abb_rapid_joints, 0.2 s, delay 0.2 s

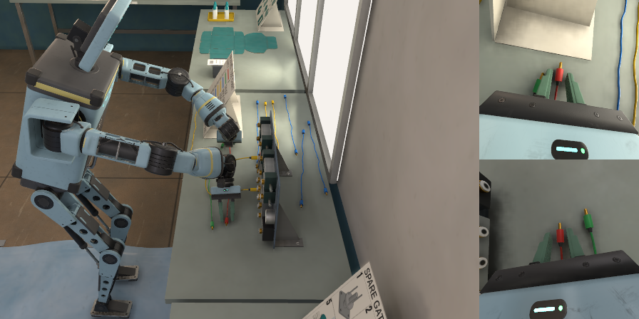R joints 101 11 -118 57 69 -89 140, 591 -247 16, 6 -64 -76, -100 -9 0, 29. L joints 98 10 -112 50 65 -92 138, 598 256 16, 2 65 -76, 100 -2 0, 26. Torso joints 446. Base. Camera 608 -1461 1218, 2 80 -61, 100 -1 1
T_ROB_R: MoveAbsJ [101.2,10.5,-117.7,56.5,68.7,-88.9,139.9], vmax, fine, tool0;
T_ROB_R: g_MoveTo 29.1;
T_ROB_L: MoveAbsJ [98.1,10.0,-111.7,50.4,65.2,-91.5,137.6], vmax, fine, tool0;
T_ROB_L: g_MoveTo 26.0;
Set_torso [446.0];
Set_base [0.0,0.0,0.0];

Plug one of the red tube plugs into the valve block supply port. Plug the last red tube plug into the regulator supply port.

T_ROB_R: MoveAbsJ [101.1,10.6,-117.5,56.3,68.8,-88.4,139.7], vmax, fine, tool0;
T_ROB_R: g_MoveTo 0.1;
T_ROB_L: MoveAbsJ [98.0,9.8,-111.7,49.9,65.2,-91.4,137.4], vmax, fine, tool0;
T_ROB_L: g_MoveTo 0.0;
Set_base [-0.2,0.0,0.0];
